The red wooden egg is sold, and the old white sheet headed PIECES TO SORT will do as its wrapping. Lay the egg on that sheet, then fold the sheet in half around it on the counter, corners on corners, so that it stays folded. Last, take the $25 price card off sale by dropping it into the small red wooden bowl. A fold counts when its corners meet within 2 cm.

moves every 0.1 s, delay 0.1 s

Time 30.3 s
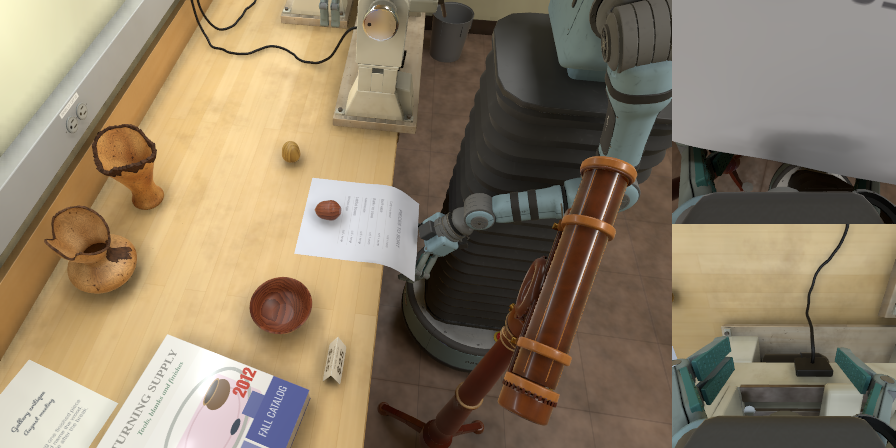C554 R495654524500600500516500599120e552614515 L533740400439579502496494600109e619664392

L496485500501500511500
L499481499501500516500
L499479500501500517500
L499477501501500516500
L499476501501500514500
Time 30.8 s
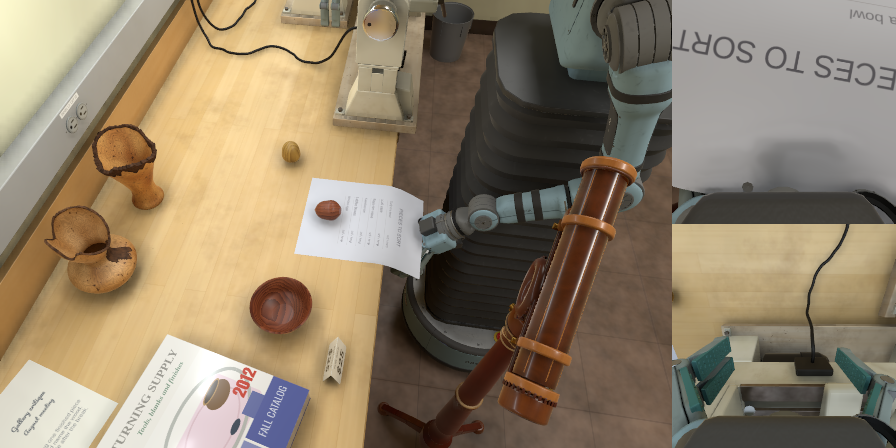C554 R495653524500600500516500599120e552614515 L531730400422563503498492600109e627662391

L499474501500500511500
L499472501500500507500
L499469500500500505500
L498468499500500501500
L498470499500500498500
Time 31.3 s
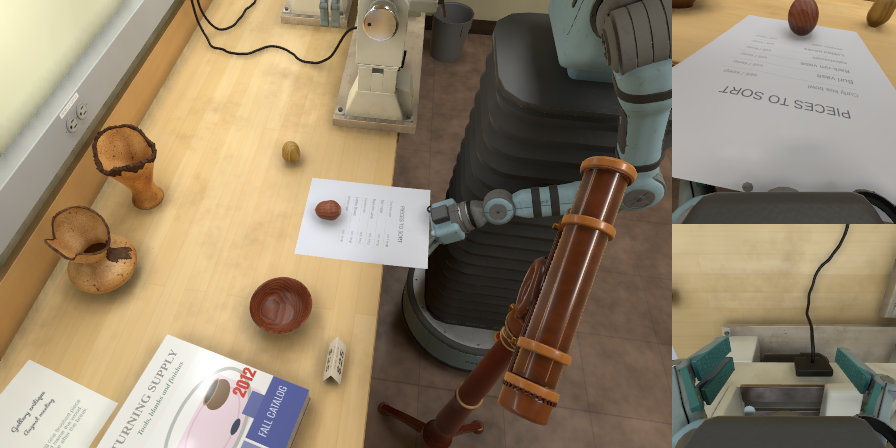C554 R495654524500600500516500599120e552614515 L531715400414551504499491600109e634660389

L496475501499500497500
L494480501498500496500
L493482501498500497500
L493481501497501498500
L493482501497501496500
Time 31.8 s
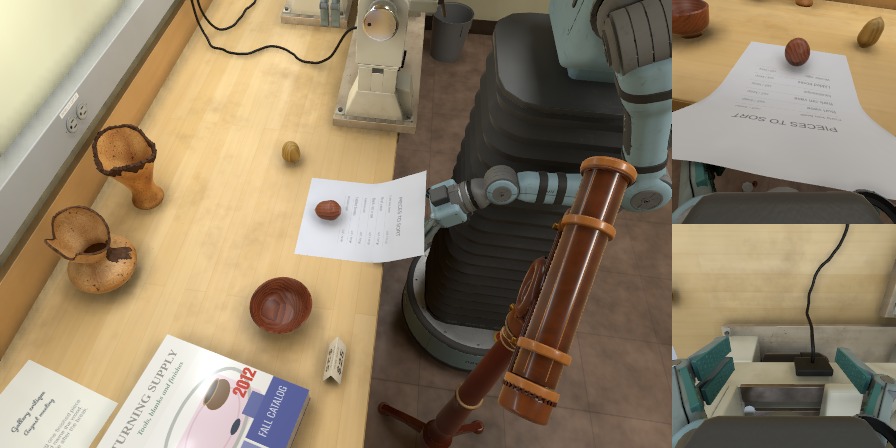C554 R495654524500600500516500599120e552614515 L528703401418557502499494600109e633660388

L492483501498500492500
L492483501497500489500
L492484501497501486500
L491485502497501484500
L491487502497501484500
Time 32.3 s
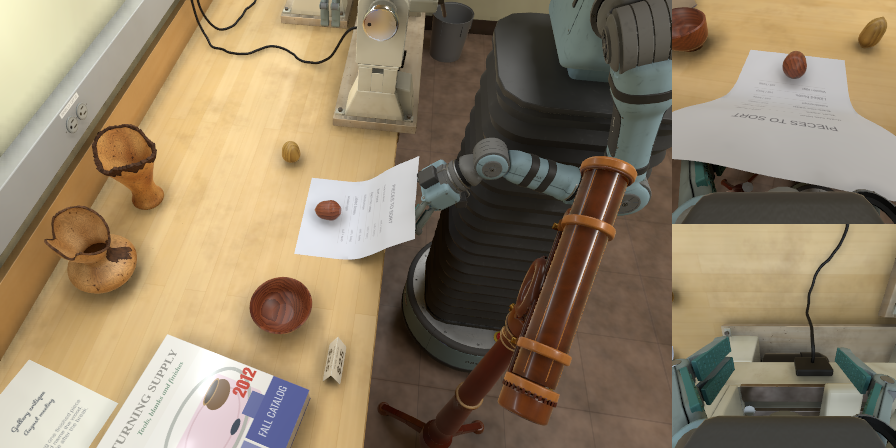C554 R495653524500600500516500599120e552614515 L524693401431572500500500600109e619664389

L491489501497501483500
L491491501497500482500
L491493501496501482500
L491495501497502483500
L491497501498502485500
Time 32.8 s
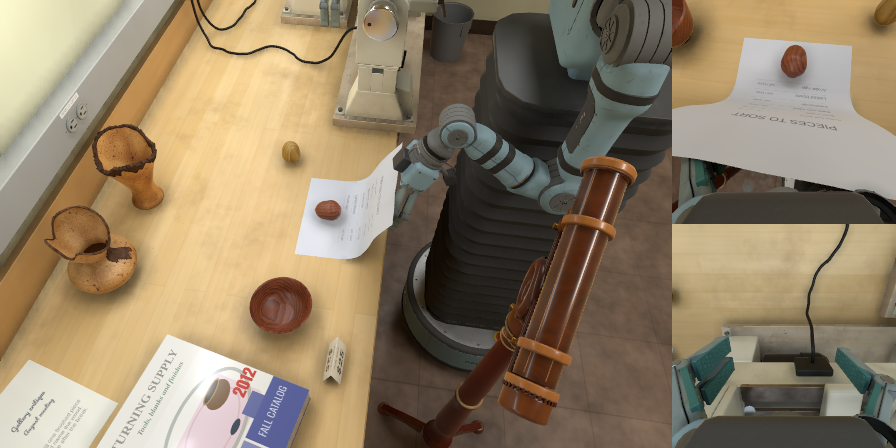C554 R495654524500600500516500599120e552614515 L519688402457590496503506600109e594665393

L490499501498503486500
L488503501499504489500
L487506501500504491500
L487508501501504490500
L485509502502504488504
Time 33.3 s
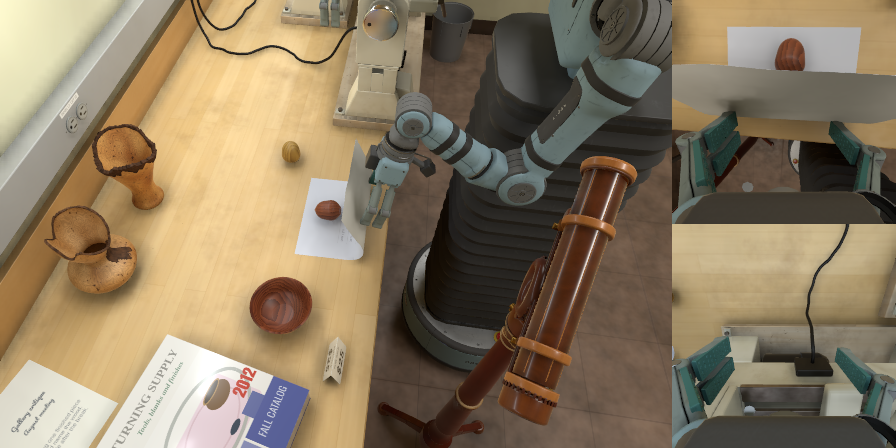C554 R495654524500600500516500599120e552614515 L513690403478598496511506599109e577661395

L480508502502503486500
L477505503502501486509
L476504504502501491500
L479504503
L483504503
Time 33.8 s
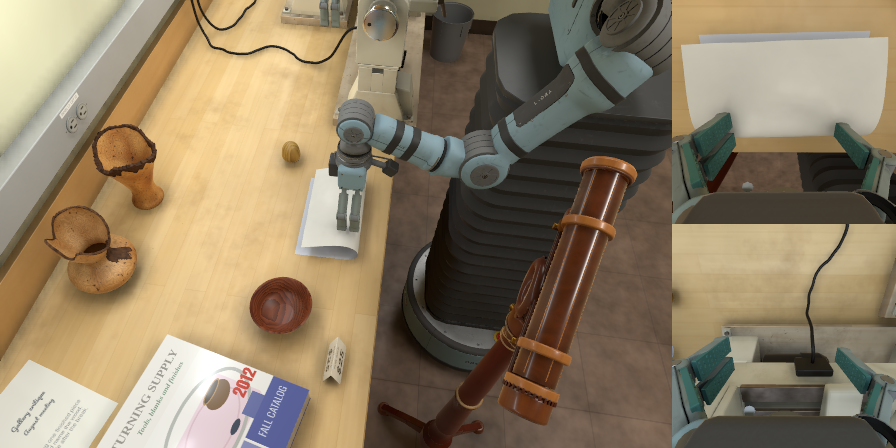C554 R495654524500600500516500599120e552614515 L502694404501600500516499599118e558650397

L489502502
L494501501
hold
hold
hold
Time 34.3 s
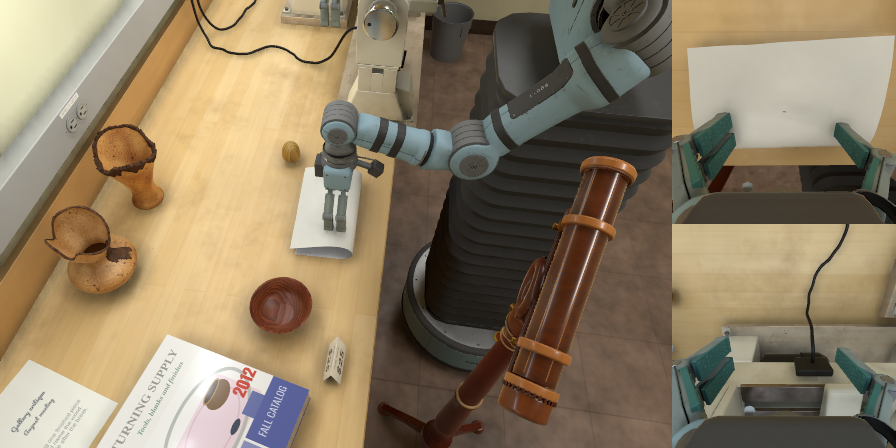C554 R495654524500600500516500599120e552614515 L497695405500600500516500599118e556648398

hold
hold
hold
hold
hold
L500503500499500500500
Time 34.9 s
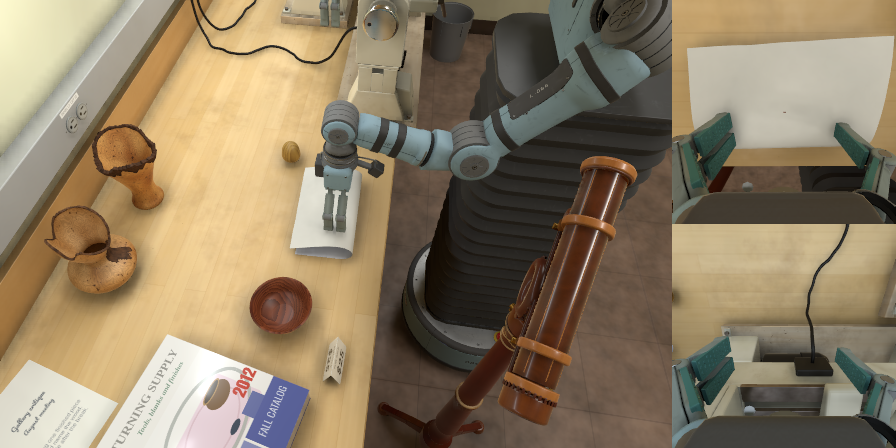C554 R495654524500600500516500599120e552614515 L497695405500600500516500599118e556648398

L500508500
L500512500498500500500
L500515499497500500500
L500512500497500501500
L500508500
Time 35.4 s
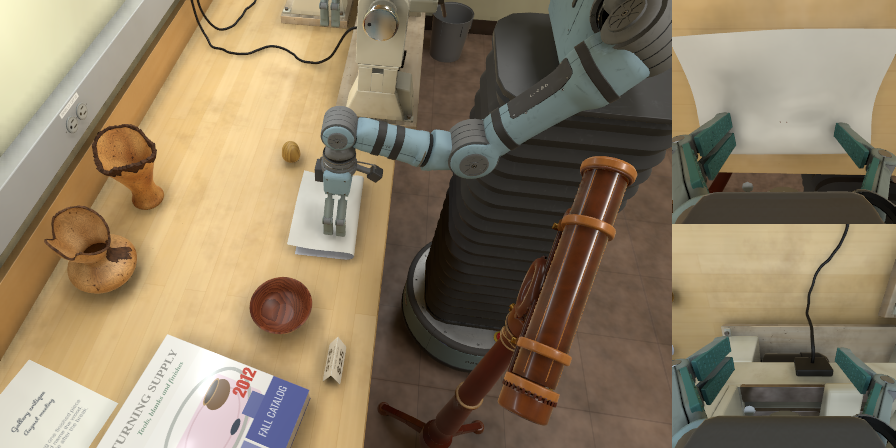C554 R495654524500600500516500599120e552614515 L497701405500600497516503599118e557649400

L501503500
L501498500
L500491500502500500500
L500486500503500500500
L500483500503500499500
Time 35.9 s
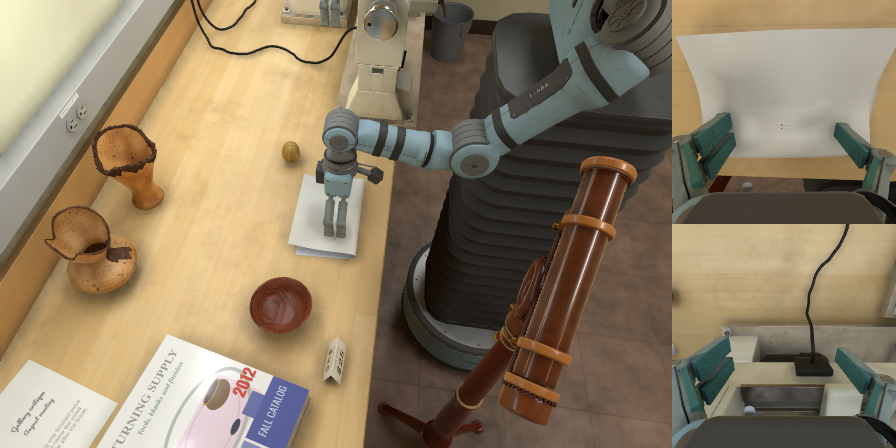C554 R495654524500600500516500599120e552614515 L497699405499600498516503599118e557649399

L500481500
L500483500
L500487500
L500492500
hold
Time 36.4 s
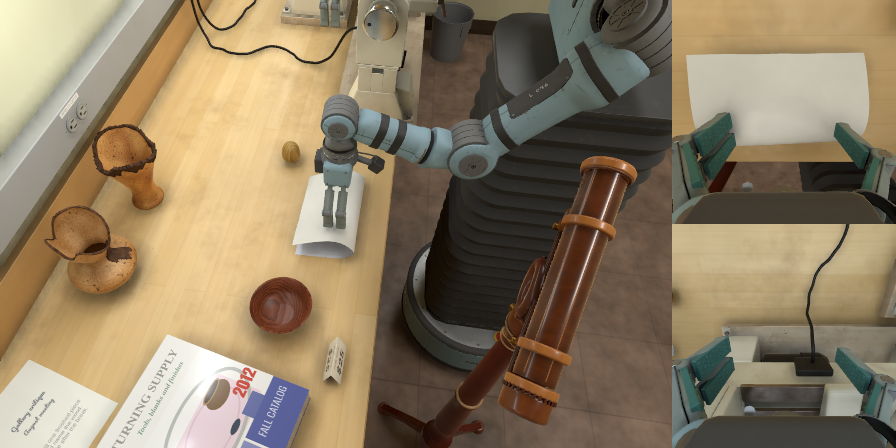C554 R495654524500600500516500599120e552614515 L497691405500600500516501599118e556647399

hold
hold
hold
hold
hold
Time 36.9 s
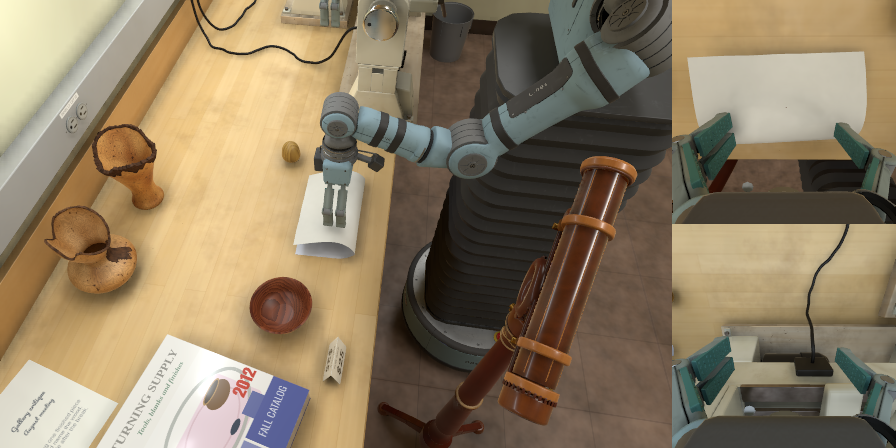C554 R495654524500600500516500599120e552614515 L497691405500600500516500599118e555647399

hold
hold
hold
hold
hold
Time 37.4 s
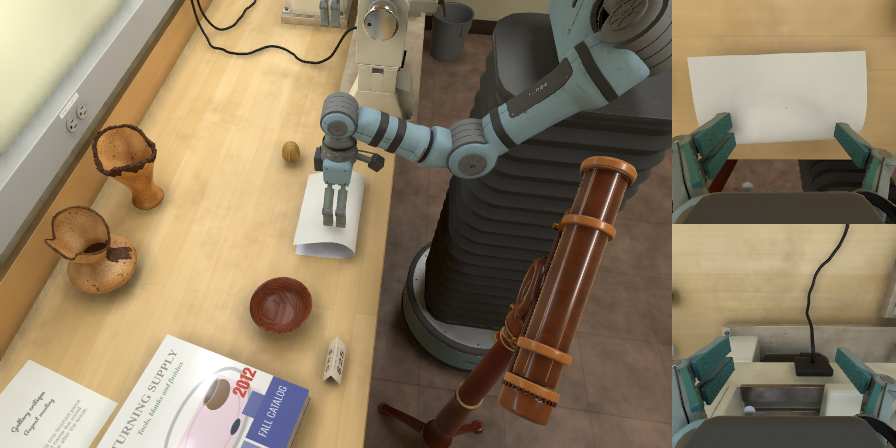C554 R495654524500600500516500599120e552614515 L497691405500600500516500599118e555647399

hold
L507499499501498503500
L516498498502497507500
L525497497502496510500
L531498496502495510500
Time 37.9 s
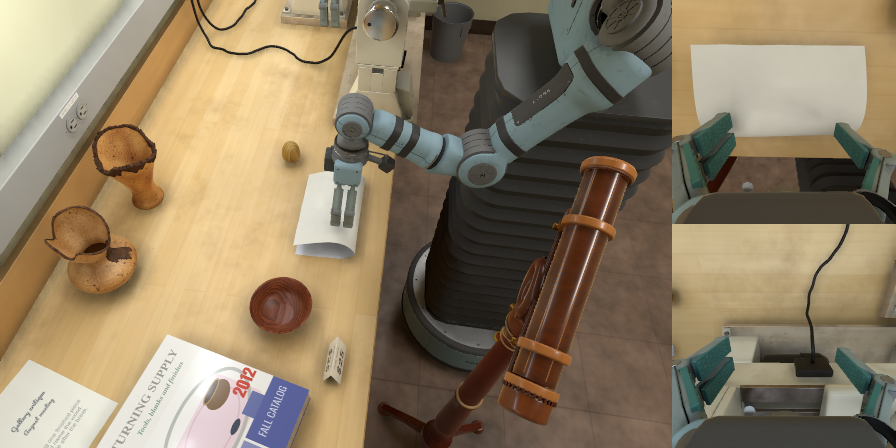C554 R495654524500600500516500599120e552614515 L503690404490600501511500599118e565654395

L532506496502495505500
L528515496501496499500
L518524498500498495500
L507528499499499493500
L498525500499499494500
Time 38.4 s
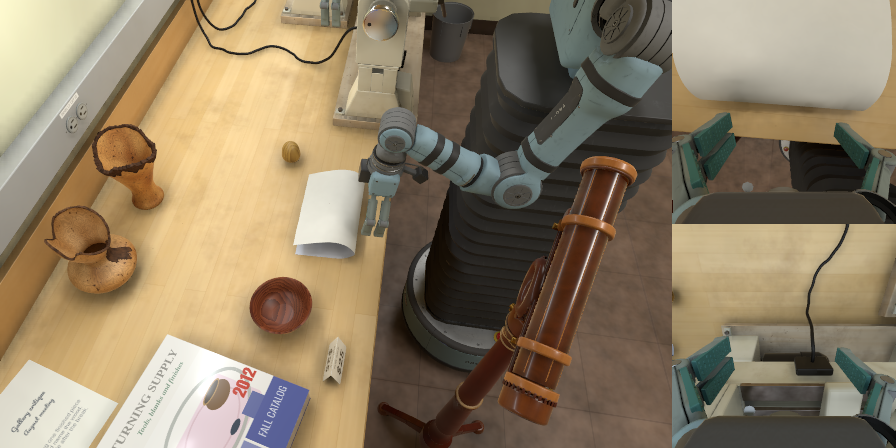C554 R495653524500600500516500599120e552614515 L515699402490600501505499600118e577660392

L492517502
L489509502500500499500
L487503501
L486499502500500501497
L485499502
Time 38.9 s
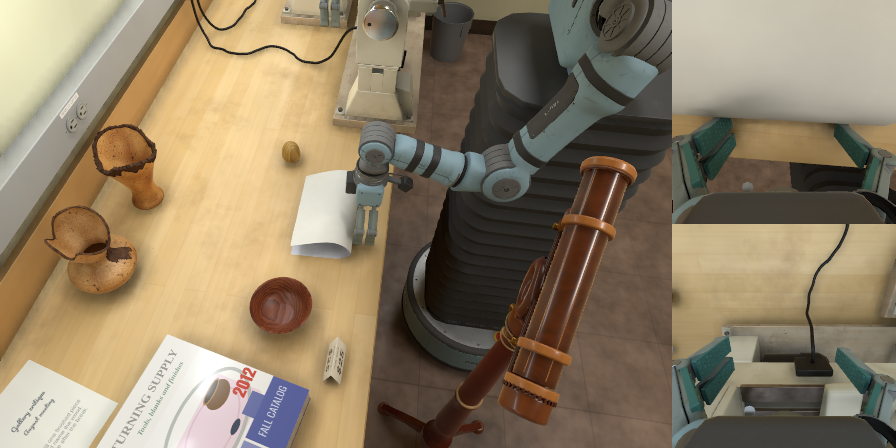C554 R495654524500600500516500599120e552614515 L509704403494600501505499600117e571658395

L488499502
L492499501
L498499500
L505499499
L509498499
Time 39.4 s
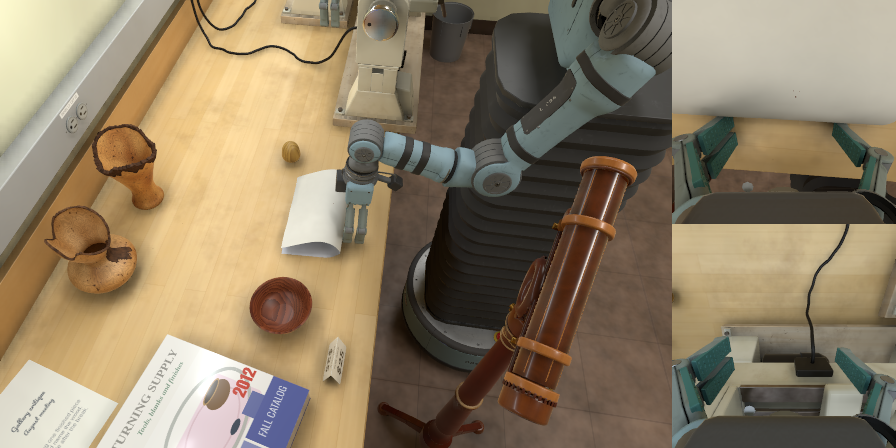C554 R495654524500600500516500599120e552614515 L506704404493600501505499600115e569657395

L510498499
L506499499
hold
L500500500
hold
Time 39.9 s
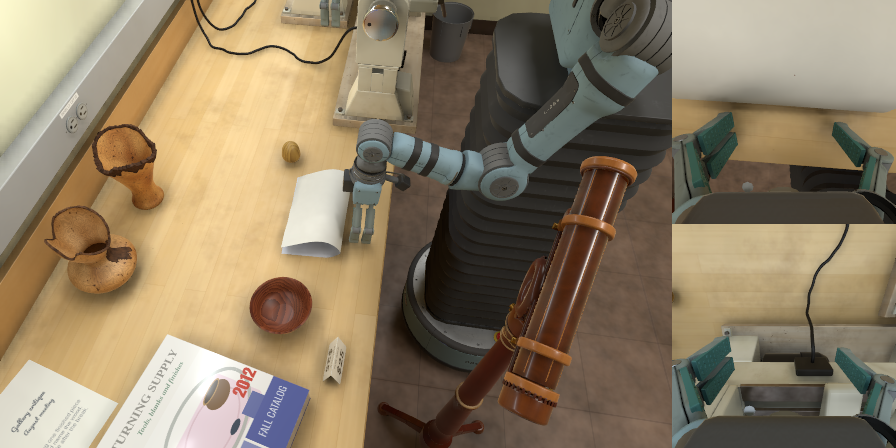C554 R495654524500600500516500599120e552614515 L509704403493600501505499600115e571658395

L500499500500500500492
L500494499500501500500
L501486497500501500472
L500478493500502500500
L497472489500503501464
